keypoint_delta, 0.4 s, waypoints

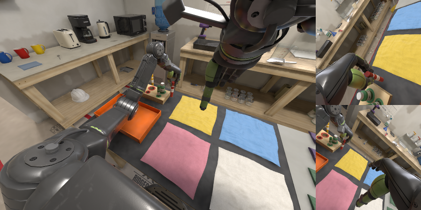R 138 177 227, 0 100 0, 49 0 87, 96, tips 15 -12 123, 21 106 124, 4 106 125, -13 107 122, -28 104 102. L 90 355 536, 0 100 0, -92 0 -38, 9, tips 15 -34 125, 24 -57 126, 6 -57 126, -10 -42 56, -22 -42 51. Base. Head 30 45. Camera 520, 0 71 71, 100 0 0

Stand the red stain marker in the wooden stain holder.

R499500500 L410497487507499502490499497t501488497i499506498m500505498r500501500l500500500 B500500500
